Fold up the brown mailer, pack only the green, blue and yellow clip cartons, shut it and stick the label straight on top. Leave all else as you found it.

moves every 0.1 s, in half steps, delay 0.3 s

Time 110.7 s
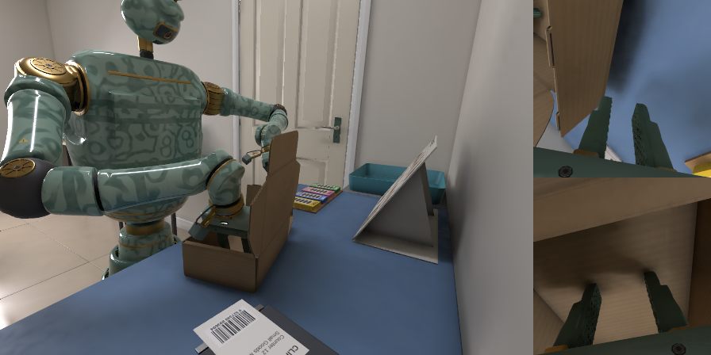C514 R486582385511595529406500535044e412531346 L511563440514577438528557577022e513503544

L471504419500494492500e523544407
L475506426507494489500e522534397
L480508441517494486500
L485510459524494484496
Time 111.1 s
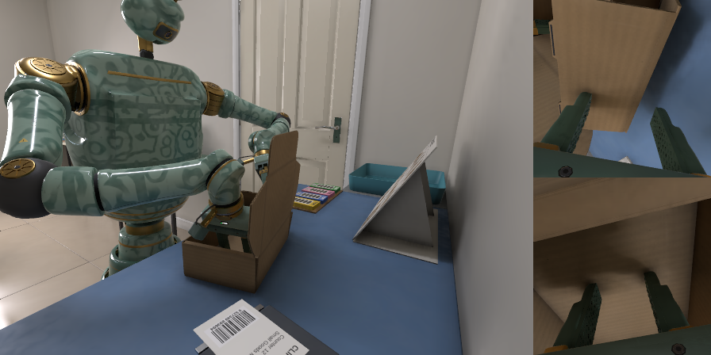C514 R486582385511595529406500535044e412531346 L505563423514570430526566570060e517512533

L489510472530494480500
L492510481533496479494
L496514489533496479500
L498516494533496479500e497488415
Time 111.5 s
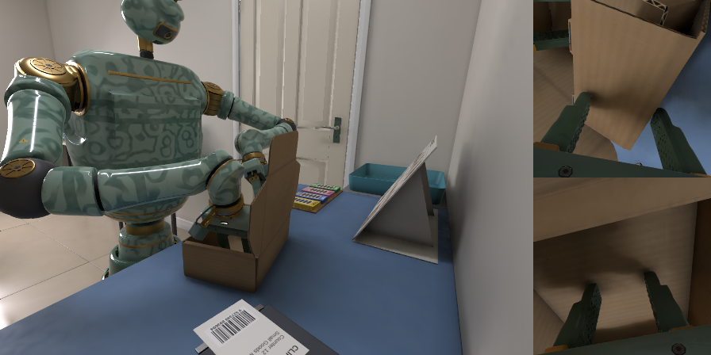C514 R486582385511595529406500535044e412531346 L501564412525576440529553579061e521517512

L499518498535496479500
L500520500535498479493
L501524504531498480500
L504524507526498482490
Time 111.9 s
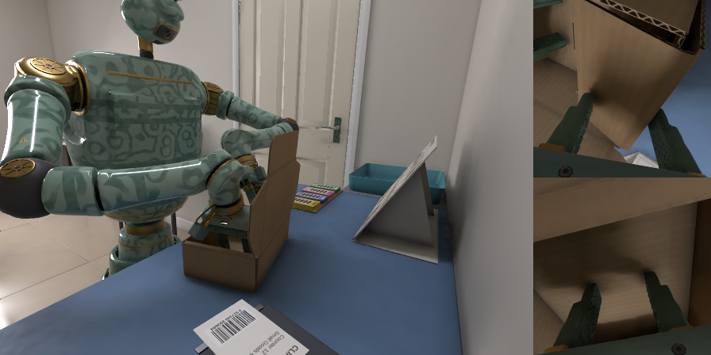C514 R486582385511595529406500535044e412531346 L500567410539583459533528590055e521517494

R498510501 L505524511522498483492
R498508501 L506524513518500484488
L505522515514500485500
L505518517513500488500
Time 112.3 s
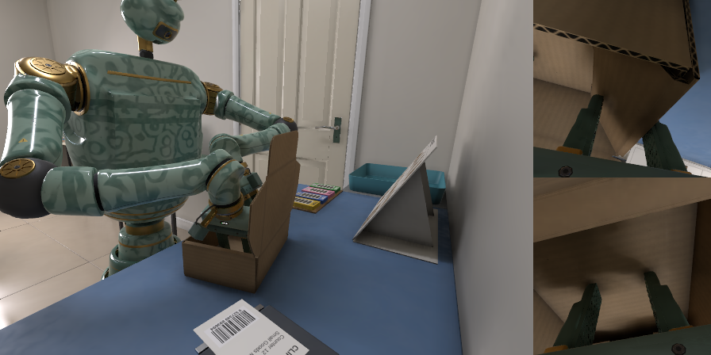C514 R486582385511595529406500535044e412531346 L501572411551583477535505594038e518516481

L506516519518500490500
L507522521523500493505
L507530521518498497500
L508534519
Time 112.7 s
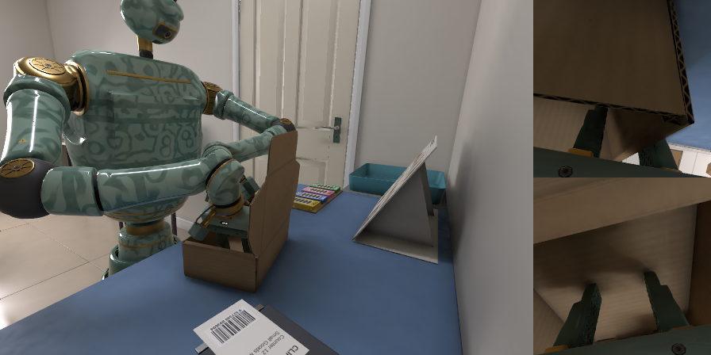C514 R486582385511595529406500535044e412531346 L501574413560578484535493593028e516517476

L507530517508498500500
L507524517
hold
hold
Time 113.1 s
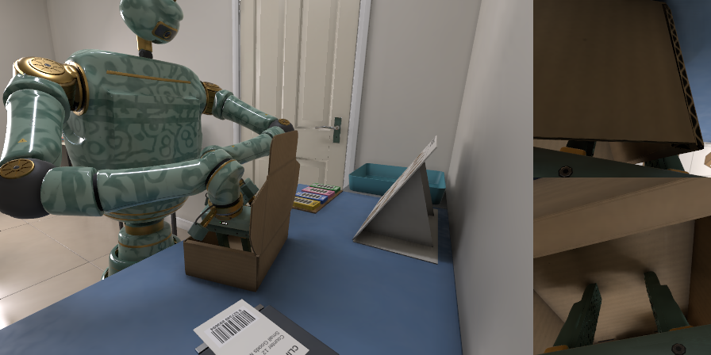C514 R485582385511595530406500535044e412531346 L501576414563577488535486593035e515517473

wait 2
L505510509506498505496
L503498503502496506507
L503494503499498504500
L503492503499498503492
L502494506496500501500
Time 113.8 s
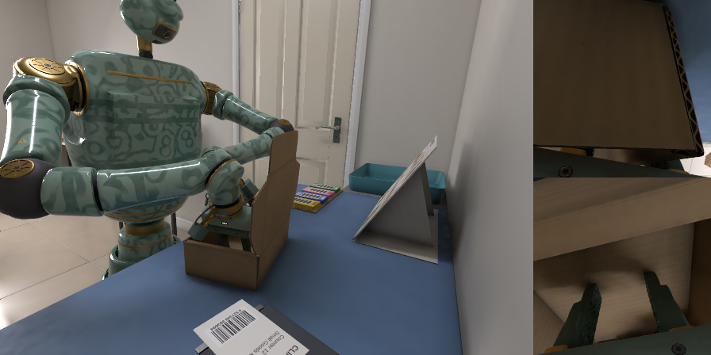C514 R485582385511595530406500535044e412531346 L501576414563577487535487593034e515518474

L504496507494500502490
L504496507
hold
hold
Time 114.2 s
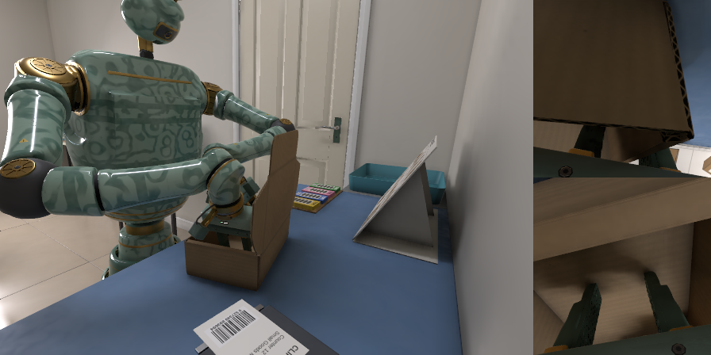C514 R486582385511595530406500534044e412531346 L502575415560578486534490593026e516517476

hold
hold
L501498502502498499490
hold
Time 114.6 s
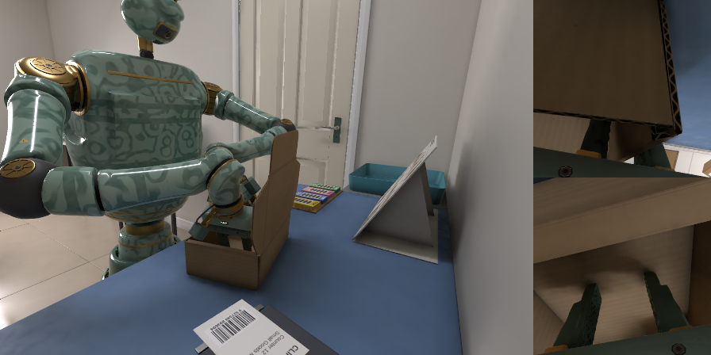C514 R486582385511595530406500534044e412531346 L502575415560579484535492594020e517517477

hold
hold
hold
hold
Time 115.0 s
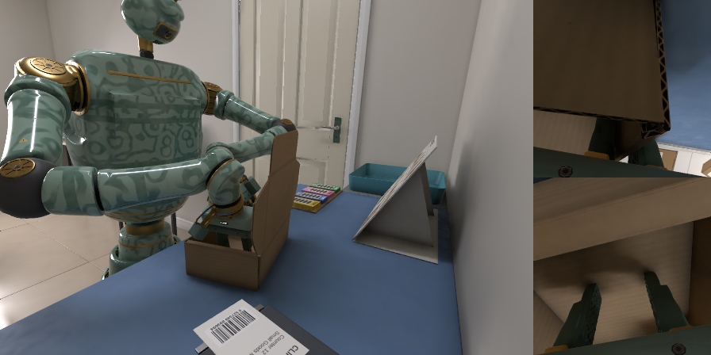C514 R486582385511595529406500535044e412530346 L502575416560579484534493594012e517517477

R498512501 L503500501508498498500
R498514501 L504502505511498495504
L504504507513498494500
L503504510515498495507
L505506511513498496500
L505506509510500497500
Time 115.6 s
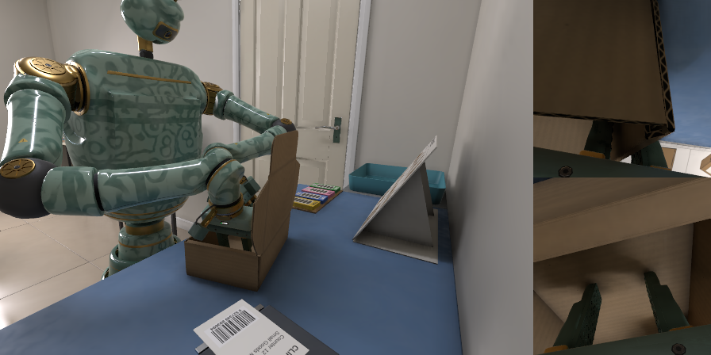C514 R486582385511595529406500535044e412531346 L502575416561578487534489593016e516517476

L505506509508500498500
L504508507
L504518507
L505530509
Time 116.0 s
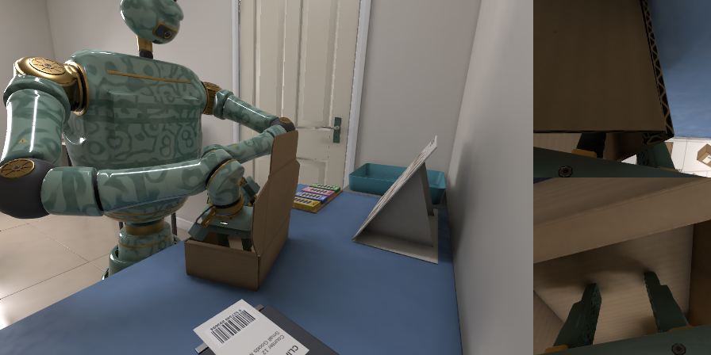C514 R486582385511595530406500535044e412531346 L503575417563577493533481592024e516516474

L503528510
hold
hold
hold
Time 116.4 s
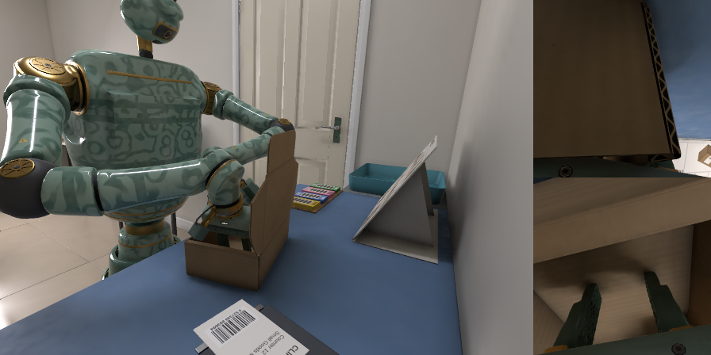C514 R486582385511595529406500535044e412531346 L503577417563577493533481592024e515517473

L504514505
R497508499 L503512503
R498470492
R495424485
R497394471
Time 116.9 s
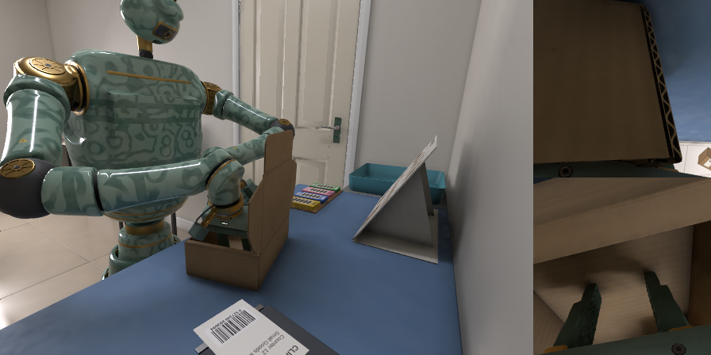C514 R486582385511595529406500535044e412531346 L502577417562578494533481592024e515517474

R495396464500502500500
R496432468499514496500
R497468478500528492500
R499492484499536490500
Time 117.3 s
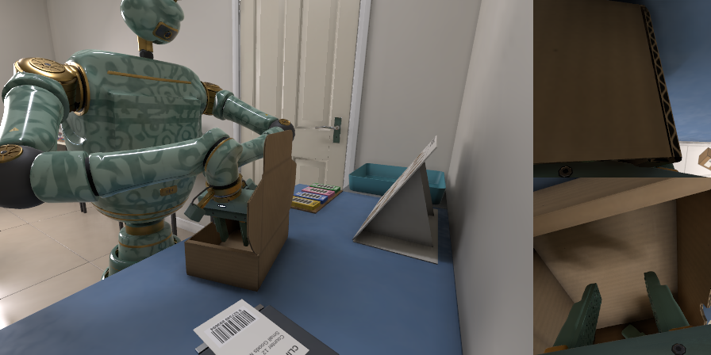C514 R485569382511595529406500535044e412524342 L502577417562578494533480592023e515517473

R499498484499538490497
R497500484501538489500
R497500484501538489500
R497500484499538490500
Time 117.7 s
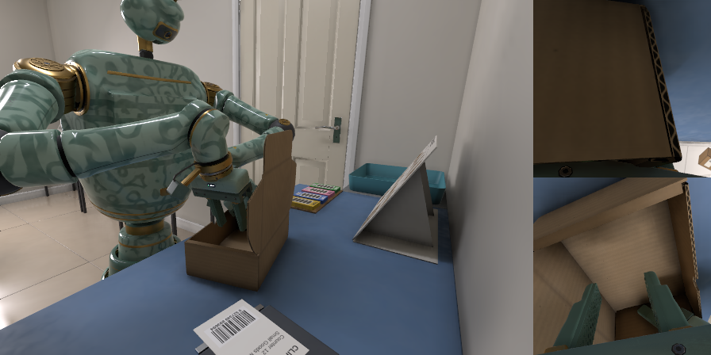C514 R484560376520595525414505550044e407519337 L502577417562578494533480592023e515517473

R497500484499538490500
R497500484498538488500
R498500486498538488500e475516501
R497502484499538490500
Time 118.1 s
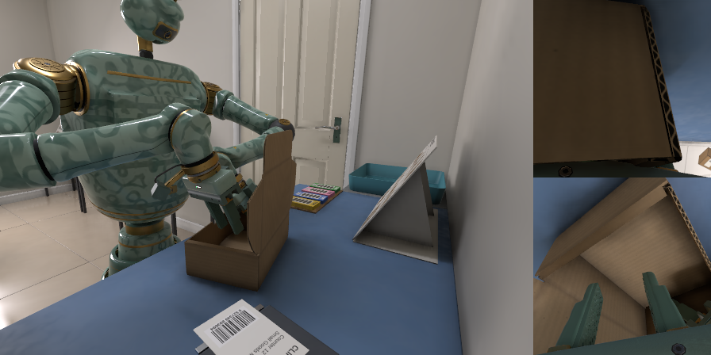C514 R484560373534593518431511572041e400520335 L502577417562578494533480592023e515517473

R497502484499538490500
R499500484498538488500
R499500484498538488500
R497500484499538490500
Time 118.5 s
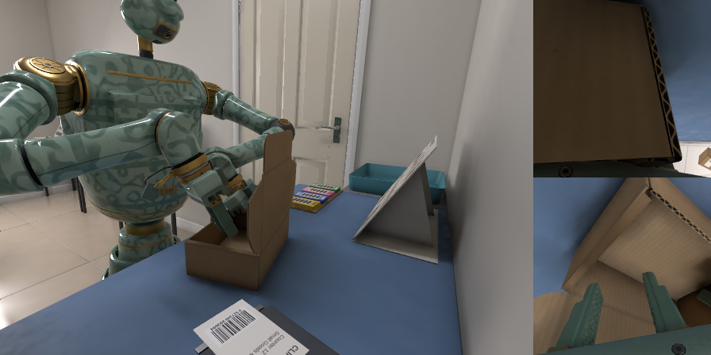C514 R483560369545589505455517588041e395523335 L502577417562578494533480592023e515517473

R497500484499538490497
R499500484499538490500
R497502484498538488500
R497502484498538488500
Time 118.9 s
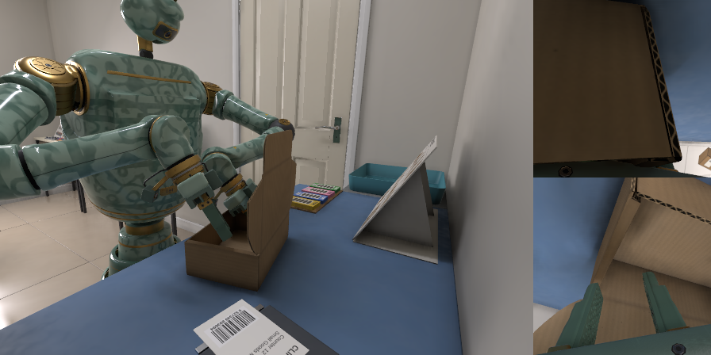C514 R482560366551585491483520596041e392525336 L502577417562578494533480592023e515517473

R498502486499536490500
R500512487499534490500
R502530487500530492497
R507564487501518496500
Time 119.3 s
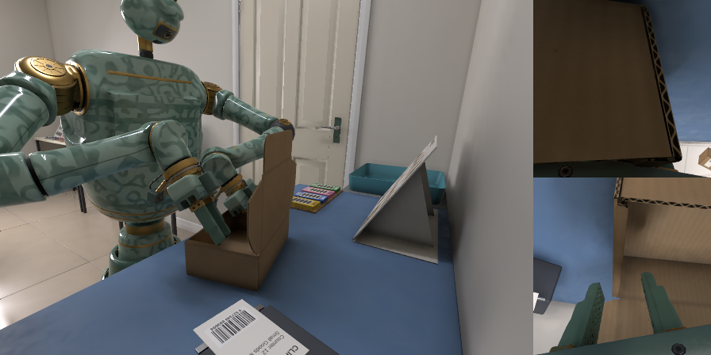C514 R482560362554581476511522597038e392528337 L502577417562578494533480592023e515517473

R511586488499506498500
R508566493
hold
R501502502
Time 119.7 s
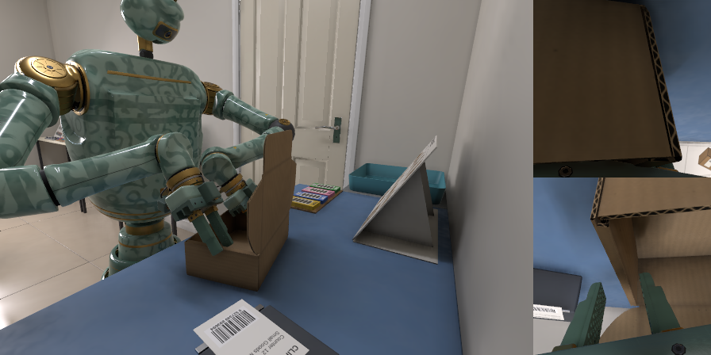C514 R482566360552578465532520593035e393533341 L502577417562578494533480592023e515517473

hold
hold
R500500500
hold
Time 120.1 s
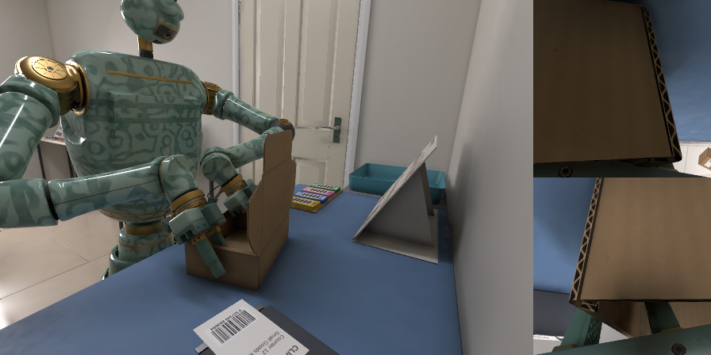C514 R483575359553577464532521592035e392536343 L502577417562578494533480592023e515517473

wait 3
R502500499
hold
hold
R503500501
hold
hold
R499506496500500500495
R500510494500500500488
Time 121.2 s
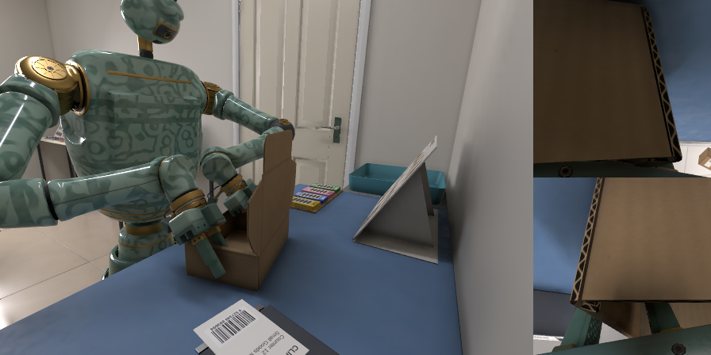C514 R483575359553577464532521592035e392536343 L502577417562578494533480592023e515517473

R501510496
hold
R498512494
R498518494
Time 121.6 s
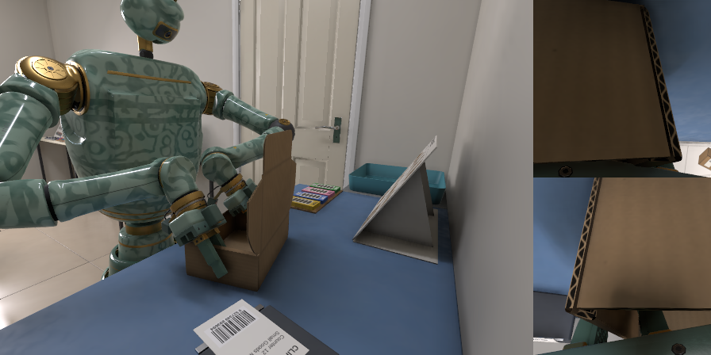C514 R483576359553577465532520593024e392536343 L502577417562578494533480592024e515517473

R498522492
R498526492
R500526492
hold
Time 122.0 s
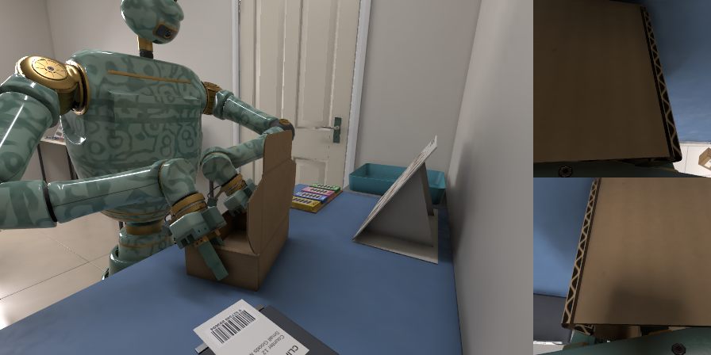C514 R483577359553577465532520593024e391537343 L502577417562578494534480592024e515517473

hold
hold
R500520492497502499511 L503510503501498496511
hold
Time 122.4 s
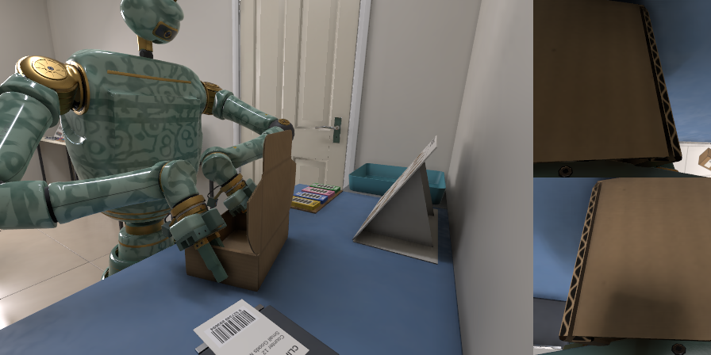C514 R483578359552578466531520593024e391537343 L502577417562578494534480592024e515517473

hold
R502518493 L503512503501500496500
R503504495500500494500e494496494 L503502501497500497500
R504484499506500492500 L503484501491500499500
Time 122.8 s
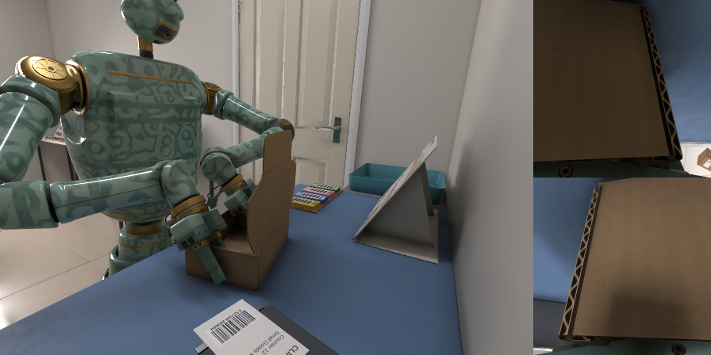C514 R483578359551579465532520593035e392537343 L502577417562578495533480592035e515517473

R503468501510502499500 L500470500492500507500
R499460504517502514500 L496464499496500522500
R494464508518502526500 L491466499501498535500
R494470508520502531500 L491470499504496539500
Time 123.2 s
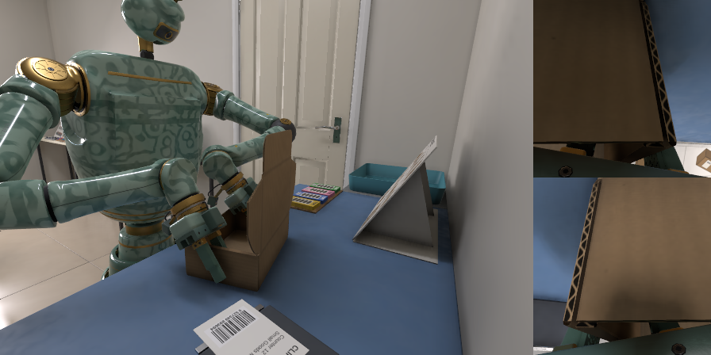C514 R483576358552579468533517593035e392536342 L503575417561579493533483593035e516517474

R494470508521502533500 L491470499504496541500
R494468508521502535500 L491468499504498541500
R494470508521502535500 L491470499504498541500
R494470508521502535500 L491470499504496541500
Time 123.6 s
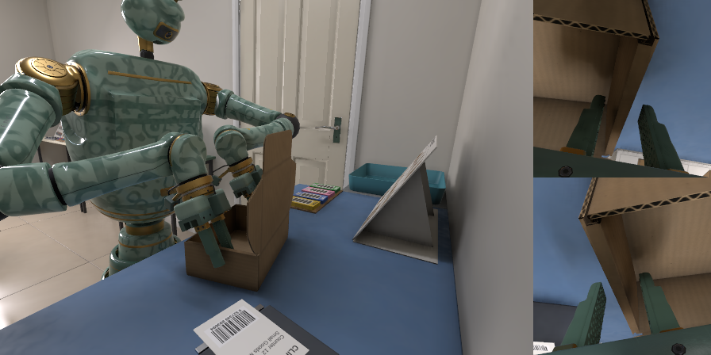C514 R482569360535591478532510594035e398531340 L501569417541591495534490594035e519512479

R494470506520500531509 L492470509504496539500
R493472504517498528500 L494468529503498530500
R492478500514488519500 L499470559502500520500
R492482496509474503500 L508472587
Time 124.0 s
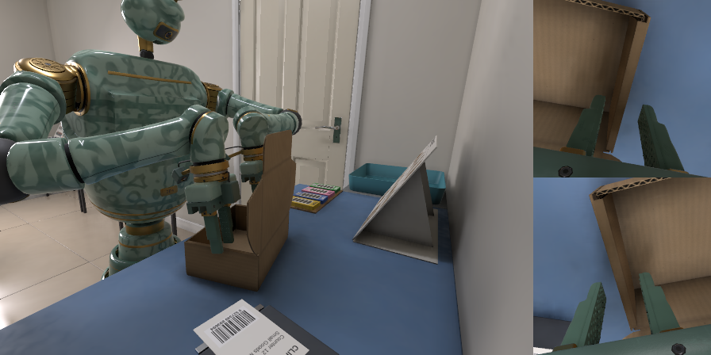C514 R481563361512599493532503595038e408522339 L499562417512599498534497594035e522509484

R489488493506464492500 L524480604501500502505e510486606
R489488491505462490500 L543488604502504499500e500494615
R491490490505464490500 L560496601503506501505e489498614
R493490492503464491500 L571502593502506499500
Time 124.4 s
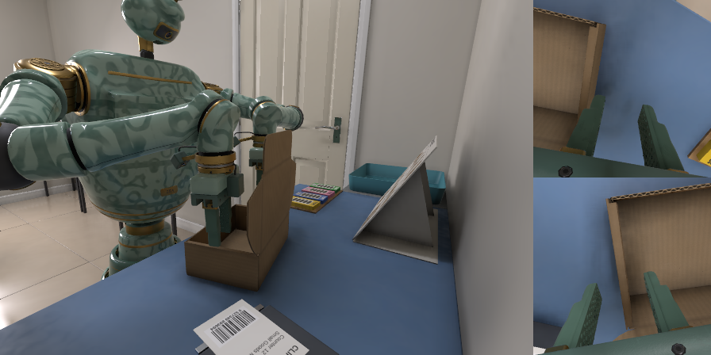C514 R480558361503600503520497598044e411517338 L500556430500600499534501594038e525505496

R493490492503464491500 L574506590502508499505
R493488492505462488500 L576504590502508499500
R491490490505462488500 L576504591502508499504
R491490490505464490500 L576504590501506497500
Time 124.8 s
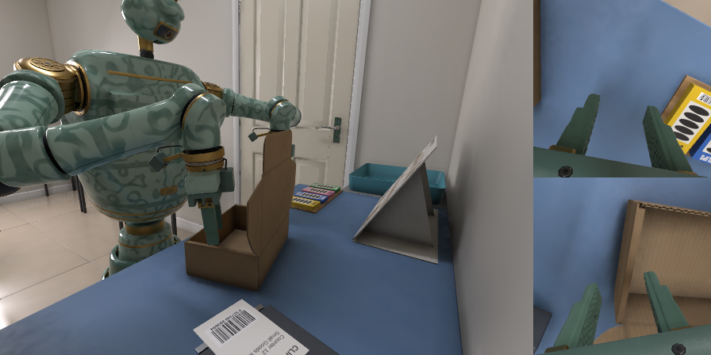C514 R478556359509599507492493599044e406519337 L513555450499600499538501593050e523504520

R491490492505464490500 L576504590501508497505
R493490490505464490500e486514502 L575504588502508499500
R491490490505462490500 L575504588502508499505
R491490492503462491500 L575504588502506499500
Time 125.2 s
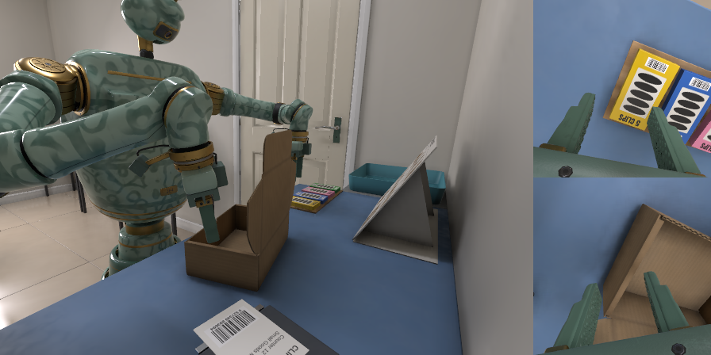C514 R477554357514598515465491593044e402521336 L530556469500600499543501590059e516501539

R491488492503462491500 L575502588499506498505
R493488492505464490500 L574502590499508498500
R493490490505464490500 L572508591501508497503
R491490490505464490500 L568518590502506499500
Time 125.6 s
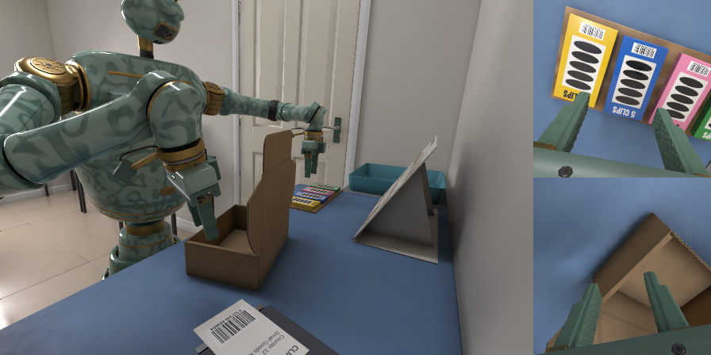C514 R475552355516596522440492580044e399523336 L546557487499600500547500588069e510498549

R491490492505462490500 L555534590
R491488490505462488500e501506502 L543550591
R491488490503464489500e503506503 L531562580501502497500
R491490492503464491500 L521566562
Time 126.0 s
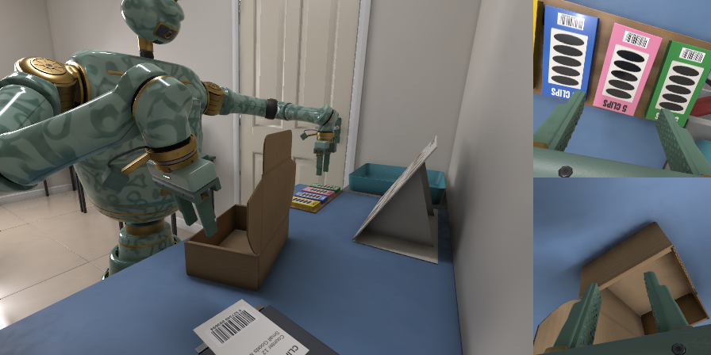C514 R473550353516594530420494560044e397524336 L560560506499600500552501586072e507496554

R494492494504472492500 L512552538
R497496497503486495500 L505528515
hold
R500498500500500500500
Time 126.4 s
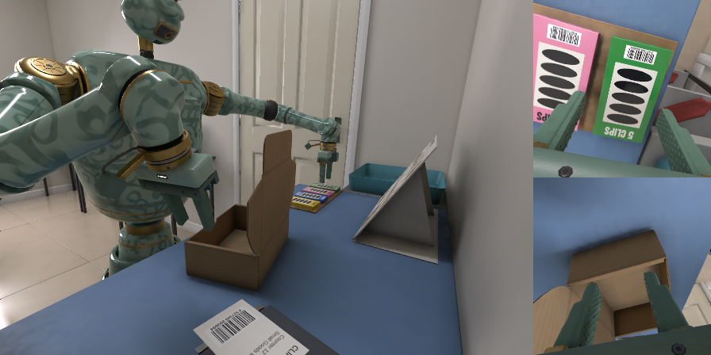C514 R472548351514592537407499537044e397524337 L567572521499600500553500585072e505498555

hold
hold
R498500501
L498498501
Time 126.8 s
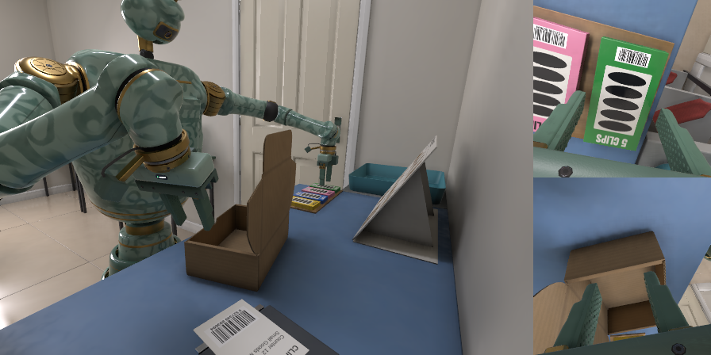C514 R472547351514591539406500533044e398524337 L567575522500600500553500585072e505499555

R496500501 L496496501
hold
hold
hold
L500506500
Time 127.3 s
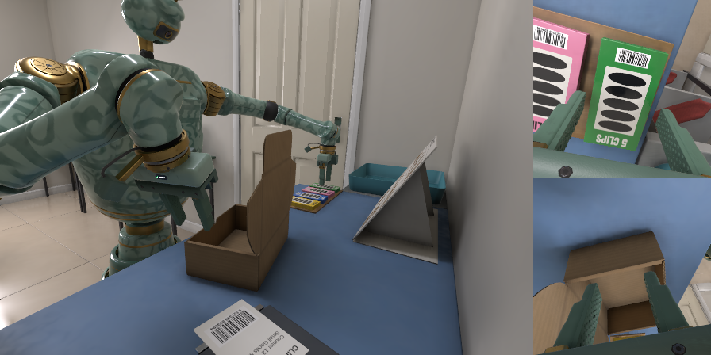C514 R471547351514591539406500534044e397524336 L567574522500600500553500585072e505499555

L501514502
L501526502
L499534503
L498524501
hold
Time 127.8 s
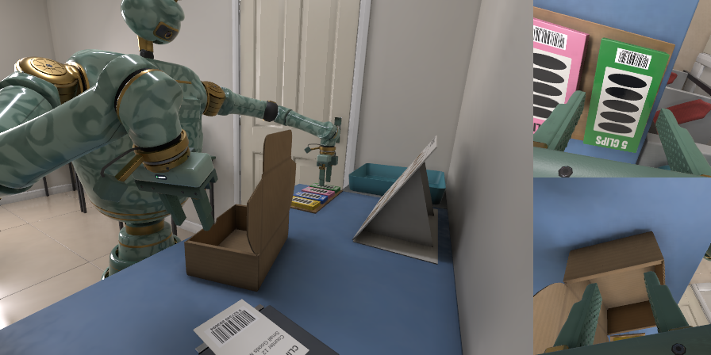C514 R471547351514591539406500534044e397524336 L567576522500600500552500585072e505499555

hold
L500500500500500500478
L500500500
hold
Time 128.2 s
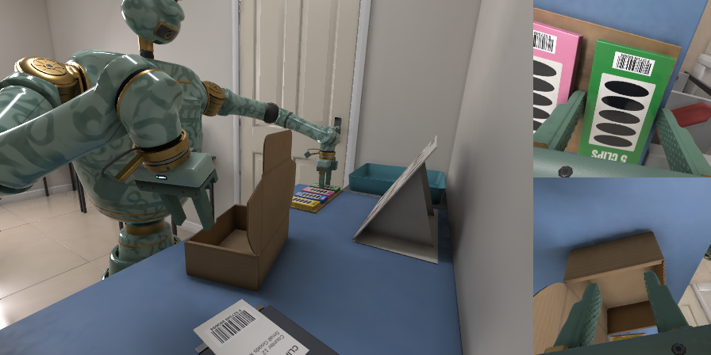C514 R471547351514591539406500534044e397524336 L567580522500600500552500585072e506501554

hold
hold
hold
L495458491
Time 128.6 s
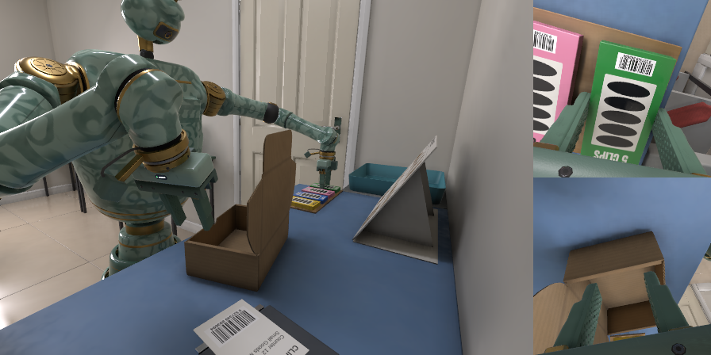C514 R471547351514591539406500534044e397524336 L567580522500600500552500585060e506501554

L490422476
L482416447
L471434421
L467446408
L465450406
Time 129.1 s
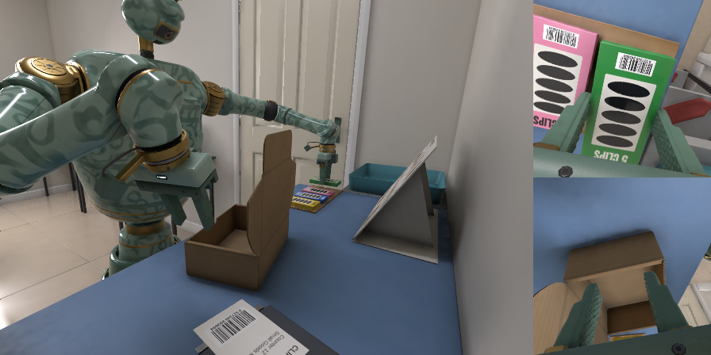C514 R471547351514591539406500534044e397524336 L566570519500600500552500585060e505498556

L455460407498498501500
L442472409498496501500
L434484414499494503500
L428494418501492502500
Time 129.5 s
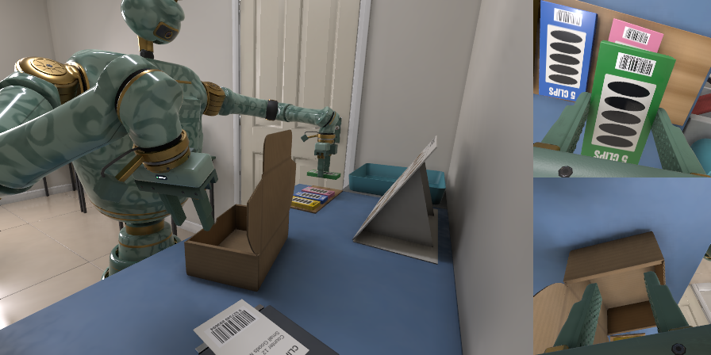C514 R471547351514591539406500534044e397524336 L559559500500600500552499585060e508498553

L425498419500492500500
L423498419498492501500e522506464
L423498419499492503500
L422498417499492503500
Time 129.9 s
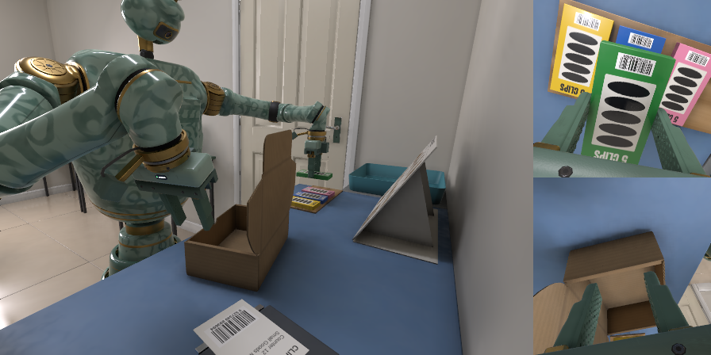C514 R471547351514591539406500534044e397524336 L545557483500600501548499588060e511500548

L423498419500492500500
L423496419500492500500
L423498419498492501500
L425498419498492501500
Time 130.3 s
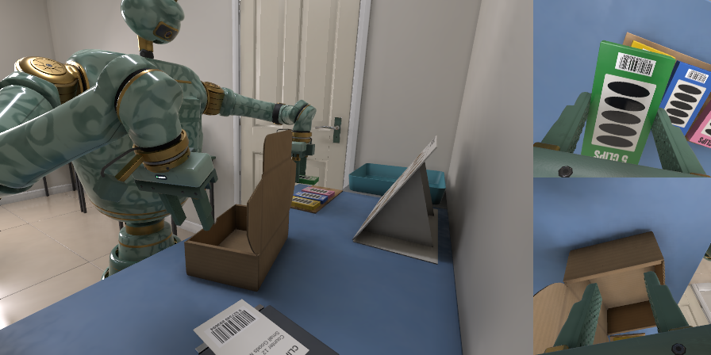C514 R471547351514591539406500534044e397524337 L529557466500600500543500590060e516502539

L425498419498492501500
L426496416501492502500
L435496411499492503500
L445498404
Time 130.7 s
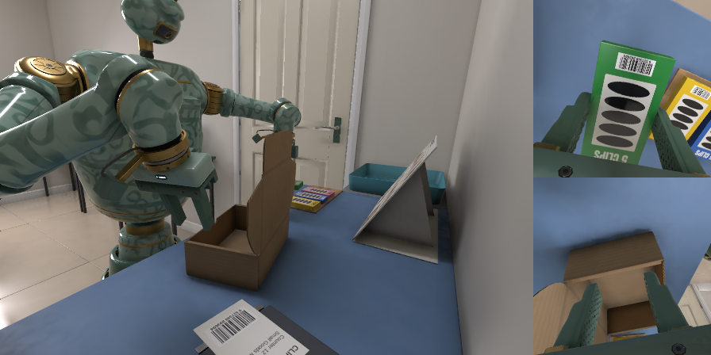C514 R471547351514591539406500534044e397524337 L513556449501600500537500593060e522504523

L458498400e495508389
L467498393e486508387
L473498391e479506391
L475498393e470502396
